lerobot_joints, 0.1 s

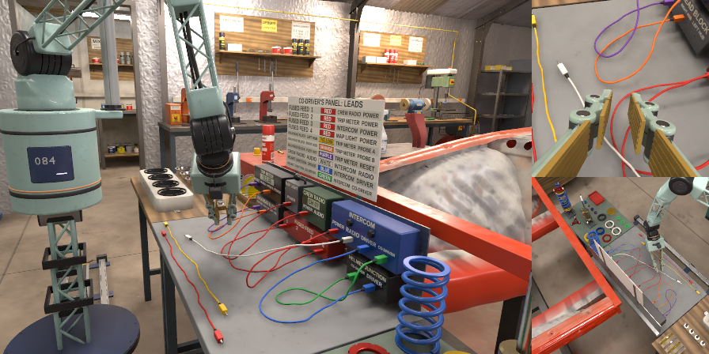R joints -29 64 102 -137 -47 14, 511 459 117, -55 26 -79, 41 91 2, 25. Torso joints 318. Camera 1513 123 483, -88 42 -23, 42 91 1
{"j1.pos": -29.1, "j2.pos": 64.1, "j3.pos": 101.6, "j4.pos": -137.4, "j5.pos": -47.3, "j6.pos": 14.3, "grip.pos": 14, "t1.pos": 317.6}

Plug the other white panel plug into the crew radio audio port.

{"j1.pos": -31.0, "j2.pos": 64.5, "j3.pos": 103.6, "j4.pos": -143.5, "j5.pos": -46.9, "j6.pos": 11.5, "grip.pos": 14, "t1.pos": 317.6}
